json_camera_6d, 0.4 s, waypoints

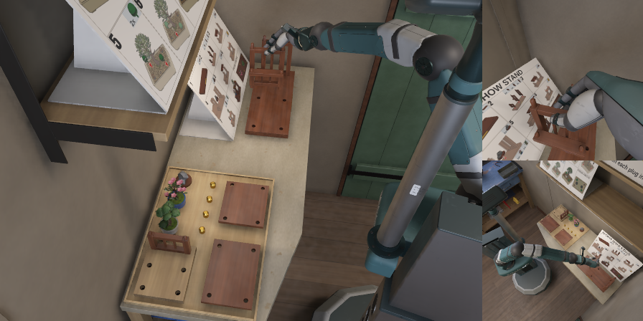R 86 -353 1405, -69 39 61, 12 -77 63, 10, tips 15 32 125, 21 56 126, 4 58 125. Base. Camera 2010, 0 -63 -77
{"arm": {"position": [0.086, -0.353, 1.405], "rotation": [-0.717, -0.507, -0.478, 0.125, -0.768, 0.628], "gripper": 0.010, "thumb": [0.015, 0.032, 0.125], "index": [0.021, 0.056, 0.126], "middle": [0.004, 0.058, 0.125]}, "base": [0.000, 0.000, 0.000]}

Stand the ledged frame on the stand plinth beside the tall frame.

{"arm": {"position": [0.109, -0.344, 1.487], "rotation": [-0.719, -0.526, -0.454, 0.174, -0.769, 0.615], "gripper": 0.000, "thumb": [0.017, 0.045, 0.122], "index": [0.020, 0.047, 0.123], "middle": [0.004, 0.055, 0.124]}, "base": [0.000, 0.000, 0.000]}
